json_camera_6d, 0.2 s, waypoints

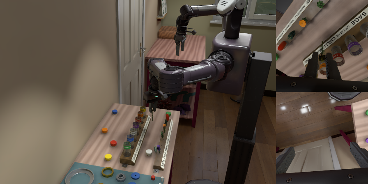R 293 -283 1805, -1 90 45, -41 40 -82, 110. L 82 98 1449, -5 81 58, -89 22 -40, 15. Base. Camera 912, 1 -90 -44
{"right": {"position": [0.293, -0.283, 1.805], "rotation": [0.912, 0.189, -0.364, -0.410, 0.404, -0.818], "gripper": 0.110}, "left": {"position": [0.082, 0.098, 1.449], "rotation": [0.452, 0.536, -0.713, -0.891, 0.223, -0.396], "gripper": 0.015}, "base": [0.000, 0.000, 0.000]}

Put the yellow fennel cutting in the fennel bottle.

{"right": {"position": [0.293, -0.283, 1.806], "rotation": [0.912, 0.189, -0.363, -0.410, 0.403, -0.818], "gripper": 0.110}, "left": {"position": [0.067, 0.073, 1.489], "rotation": [0.449, 0.540, -0.712, -0.891, 0.208, -0.404], "gripper": 0.014}, "base": [0.000, 0.000, 0.000]}
